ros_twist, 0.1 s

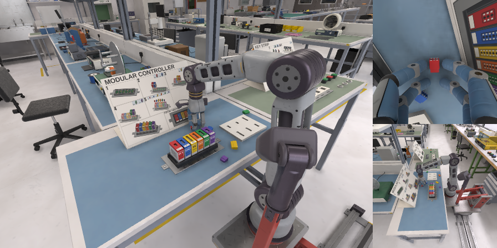R 731 43 17, 0 0 -100, 94 -33 0, 24, tips 18 -20 147, 18 20 147, -18 15 145, -18 -15 146. Base. Camera 137 493 520, 69 -46 -55, -57 -82 -4

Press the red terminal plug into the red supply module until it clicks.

twist: {linear: {x: 0.007, y: 0.021, z: 0.000}, angular: {x: -0.04, y: -0.01, z: 0.00}}
gripper: {position: 0.024}
thumb: {thumb_x: 0.000, thumb_y: 0.000, thumb_z: 0.000}
index: {index_x: 0.000, index_y: 0.000, index_z: 0.000}
middle: {middle_x: 0.000, middle_y: 0.012, middle_z: 0.002}
ring: {ring_x: 0.000, ring_y: 0.000, ring_z: 0.000}
cmd_vel: {linear: {x: 0.000, y: 0.000}, angular: {z: 0.00}}
